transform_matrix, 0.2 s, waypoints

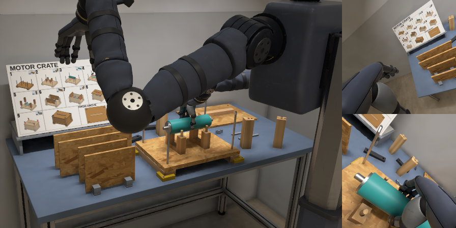R 537 -104 150, -1 -4 -100, 97 -22 0, 49, tips 15 15 125, 20 78 126, 4 78 126, -12 79 121, -27 75 109. L 429 445 494, 0 0 -100, -100 0 0, 96, tips 15 12 123, 21 -106 124, 4 -106 125, -13 -107 122, -28 -104 102. Base. Camera -460 987 737, 66 -66 -35, -69 -72 4
right matrix: 0.223 0.975 -0.015 0.537 0.974 -0.223 -0.043 -0.104 -0.045 -0.005 -0.999 0.150; gripper: 0.049; thumb: 0.015 0.015 0.125; index: 0.020 0.078 0.126; middle: 0.004 0.078 0.126; ring: -0.012 0.079 0.121; little: -0.027 0.075 0.109
left matrix: 0.000 -1.000 -0.002 0.429 -1.000 0.000 0.000 0.445 0.000 0.002 -1.000 0.494; gripper: 0.096; thumb: 0.015 0.012 0.123; index: 0.021 -0.106 0.124; middle: 0.004 -0.106 0.125; ring: -0.013 -0.107 0.122; little: -0.028 -0.104 0.102
base: 0.000 0.000 0.000

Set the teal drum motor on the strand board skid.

right matrix: 0.229 0.974 -0.005 0.536 0.973 -0.229 -0.033 -0.104 -0.034 0.003 -0.999 0.150; gripper: 0.034; thumb: 0.015 0.053 0.113; index: 0.020 0.056 0.121; middle: 0.004 0.066 0.122; ring: -0.012 0.075 0.121; little: -0.027 0.073 0.109
left matrix: 0.000 -1.000 0.000 0.427 -1.000 0.000 -0.001 0.446 0.001 0.000 -1.000 0.495
base: 0.000 0.000 0.001
